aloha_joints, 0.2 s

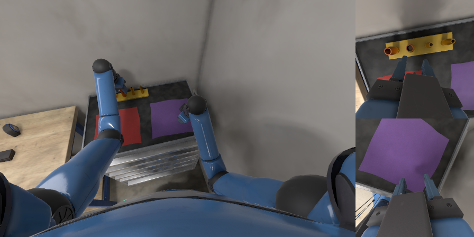R joints -21 11 123 0 -110 -25, 503 -56 1048, 38 14 -91, 68 -72 17, 49. L joints 9 39 80 2 -101 -17, 699 303 1062, 32 2 -95, -14 -99 -7, 42. Torso joints 744. Base. Camera 101 -3 1657, 54 -3 -84, -5 -100 0
[0.151, 0.683, 1.400, 0.030, -1.755, -0.295, 0.45, -0.363, 0.195, 2.142, -0.005, -1.917, -0.432, 0.52, 0.744, 0.000, 0.000, 0.000]

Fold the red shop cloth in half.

[0.149, 0.654, 1.442, 0.043, -1.783, -0.444, 0.48, -0.396, 0.273, 2.025, -0.010, -1.929, -0.549, 0.52, 0.744, 0.000, 0.000, 0.000]
